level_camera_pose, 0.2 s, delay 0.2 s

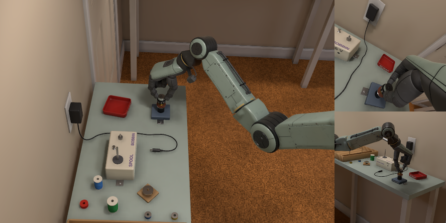R 29 958 1028, 0 100 1, -97 0 26, 8, tips 18 37 148, 21 76 150, 8 54 76, -14 52 67. Camera 1051, 4 71 70, 100 -5 0
R507740507500600501403500526008t500500500i500500500m500500500r500500500

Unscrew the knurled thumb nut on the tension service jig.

R507739507500600501404500471000t503522493i503479493m500499501
